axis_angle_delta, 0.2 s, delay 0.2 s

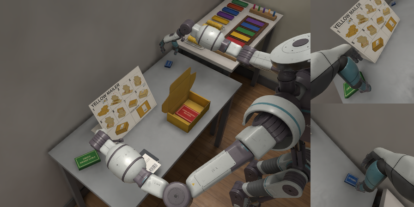R 966 -308 126, -1 -1 -100, 94 33 -1, 68, tips 21 14 153, 30 102 155, 6 103 154. L 753 556 114, 1 0 -100, -84 54 -1, 98, tips 22 1 153, 30 -117 154, 6 -118 154. Base. Camera -56 1109 1528, 42 -51 -75, -78 -63 0

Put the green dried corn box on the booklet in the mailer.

right position: 0.0 0.0 0.0; rotation: 0.94 0.31 0.13 0.1; gripper: 6.8; thumb: 0.0 0.0 0.0; index: 0.0 0.0 0.0; middle: 0.0 0.0 0.0
left position: 5.8 7.0 -1.6; rotation: 0.00 0.11 0.99 8.7; gripper: 9.9; index: 0.0 -0.1 0.0; middle: 0.0 0.0 0.0
base: 0.0 0.0 0.0
